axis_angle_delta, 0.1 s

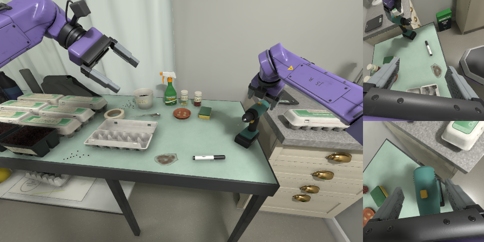R 702 -257 214, 49 -25 -84, -65 -75 -15, 84. L 528 214 359, 9 -75 -65, -86 27 -43, 94. Camera 137 10 491, 81 9 -58, 11 -99 0

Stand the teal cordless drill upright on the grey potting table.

right position: 0.3 0.0 -2.3
left position: 0.0 0.0 0.0
